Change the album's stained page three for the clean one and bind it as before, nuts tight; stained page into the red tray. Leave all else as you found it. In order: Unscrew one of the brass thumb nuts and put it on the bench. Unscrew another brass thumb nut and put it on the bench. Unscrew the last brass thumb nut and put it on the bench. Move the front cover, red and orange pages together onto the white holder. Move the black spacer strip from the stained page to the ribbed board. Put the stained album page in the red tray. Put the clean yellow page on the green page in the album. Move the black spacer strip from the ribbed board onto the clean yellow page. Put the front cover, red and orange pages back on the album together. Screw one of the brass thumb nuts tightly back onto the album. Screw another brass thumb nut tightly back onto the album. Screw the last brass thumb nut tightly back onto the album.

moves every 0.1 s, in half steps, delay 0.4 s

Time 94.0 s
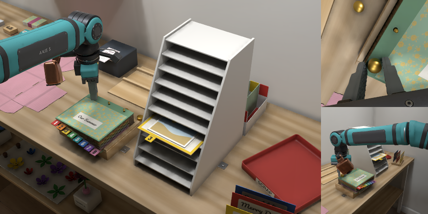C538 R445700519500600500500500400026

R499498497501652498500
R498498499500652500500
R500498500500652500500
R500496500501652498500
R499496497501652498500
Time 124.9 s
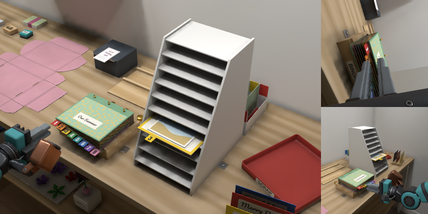C538 R418701481555508583507400505011

R500496500
hold
hold
R506498507
R511496514
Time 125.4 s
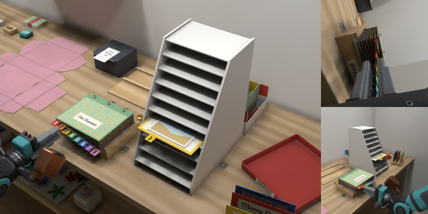C538 R422705484559500580500400500011

R515496522
R512498523
R510498522
R507496518
R505494513
R503494508
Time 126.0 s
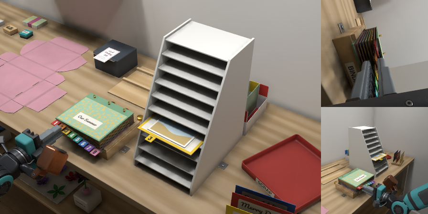C538 R424705487559500581500400500011

R501494503
hold
hold
R499496497501500498489
hold
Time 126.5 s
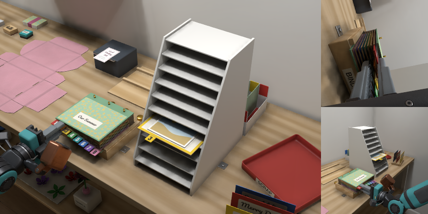C538 R425704490559500581500400500011

hold
hold
hold
hold
R499484497
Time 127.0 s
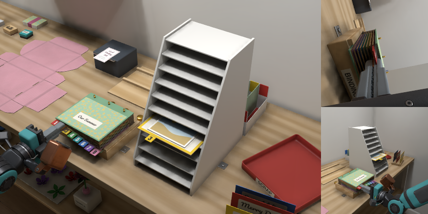C538 R425704490559500581500400500001

R499468497
R499454497
R497448497
R491456485
R481466474
R476480465
R476488465
R483496475
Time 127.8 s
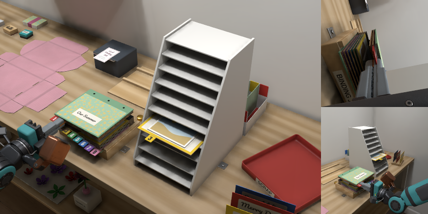C538 R425698490559500581500400500001

hold
hold
hold
hold
R507474490
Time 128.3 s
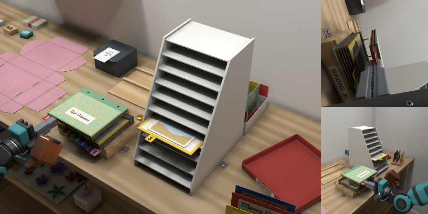C538 R421695485559500580500400500001

R514448478
R528412462
R538392447
R554386436
R569392427
R584414421
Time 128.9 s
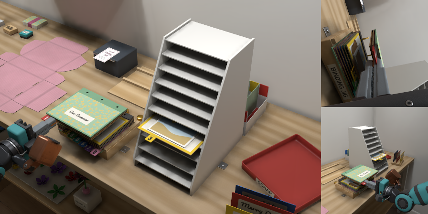C538 R422691483559500581500400500001

R598434414
R610460413
R617478411
R621490413
R621496413
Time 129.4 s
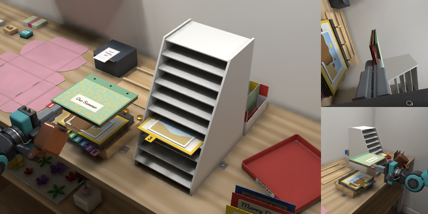C538 R434671470559500581500400500001

R618500414
R612498418
R592498433
R567498451
R536498472
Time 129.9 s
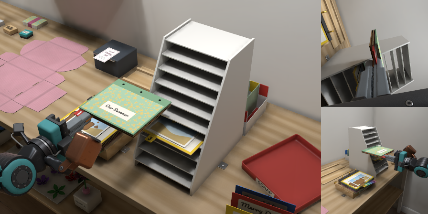C538 R455668455559500581500400500001

hold
R504496495
hold
hold
hold
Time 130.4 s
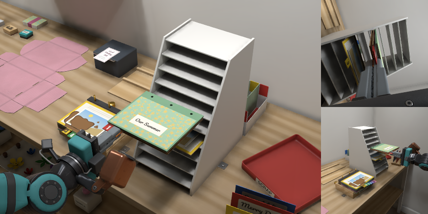C538 R472668442559500581500400500001

R512496518
R524496539
R541498561
R550500572501498498500
R555498574
R554498576
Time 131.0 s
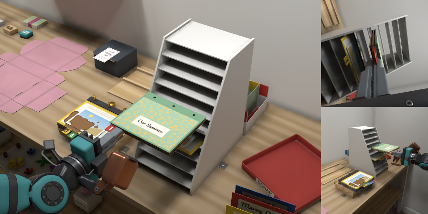C538 R474668443559500581500400500001

R554496576
R552498575
R543506562
R531514544
R516512524
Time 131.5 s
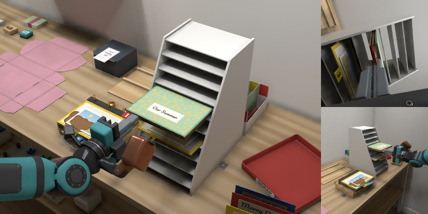C538 R483668456559500581500400500001

hold
hold
R498498499
hold
hold
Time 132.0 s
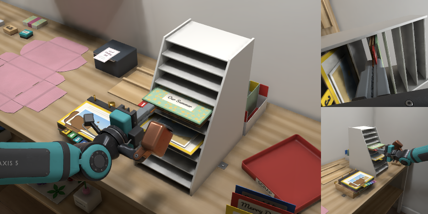C538 R492671468559500581500400500001

R498498499500500500514
hold
hold
hold
R489496486
R472496464
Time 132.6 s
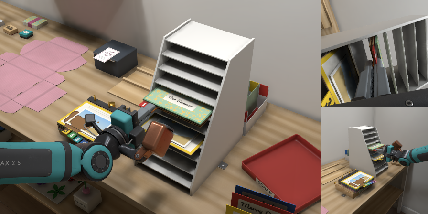C538 R492671468559500581500400500013

R451500452494506504500
R432506460484512511500
R425512487472518519500
R426518514465520524500
R432520531461518529500
R436522542459514530500
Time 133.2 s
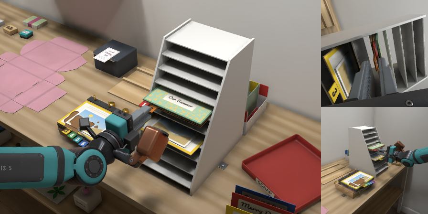C538 R488671463560501580501400501015

R440520544458512532500
R441522546457510534500
R444522550459508534521
R445524552459504534500
R447524556461502535500
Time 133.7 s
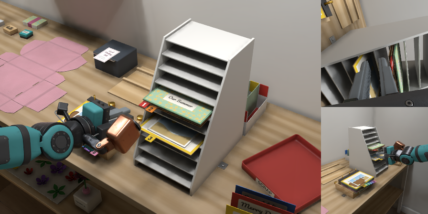C538 R473675467566533568521406526015

R449522556461502535500
R454522561460500537500
R459520565460498537500
R463522571460496537500
R467522577461496535500
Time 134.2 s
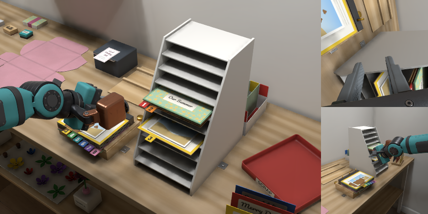C538 R464680477558561553541421546036

R469522580463496536500
R471522586463494536500
R473520587464492539500
R472520588464490539500
R474518585465490539500
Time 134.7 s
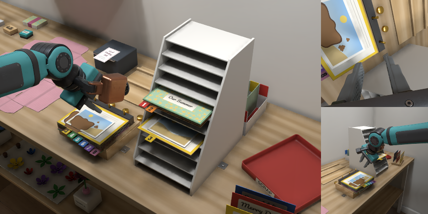C538 R456685492538587531557452566036

R474518580466490538500
R477514568473490532500
R482510551481492524500
R489504530489496515500
R494498513
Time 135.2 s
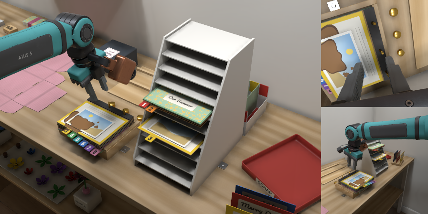C538 R452689508514598511562482577036

hold
hold
hold
hold
hold
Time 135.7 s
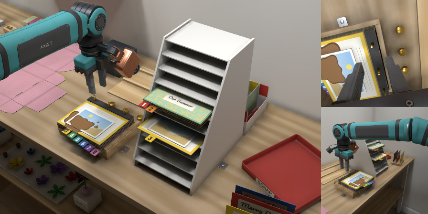C538 R449691516501600500560500580036

R504518495500500500497
R508538491
R512560488
R512568488
R508560491
R505546493
R502526496
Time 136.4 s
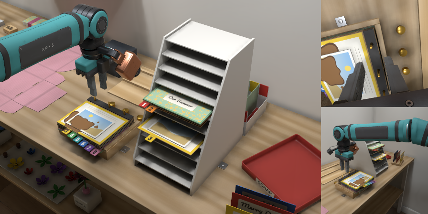C538 R450694516500600500560500580033

hold
hold
R498498499500500500467
hold
hold
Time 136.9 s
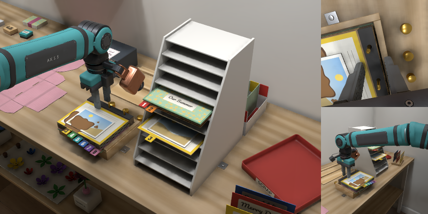C538 R451705515500600500560500580033

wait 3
R499482497
R499464497
R500446500
R504438506
R524442530
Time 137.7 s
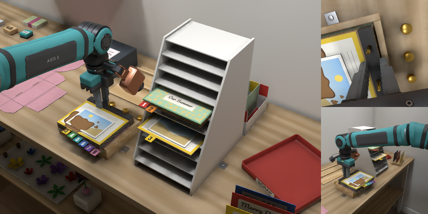C538 R451705515500600500560500580019

R547454557
R571472583
R584488598
R589496602
R589504602
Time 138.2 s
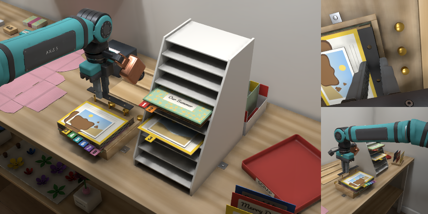C538 R453695517500600500560500580019

R579528593
R568560580
R544594554
R524612530
R509606510
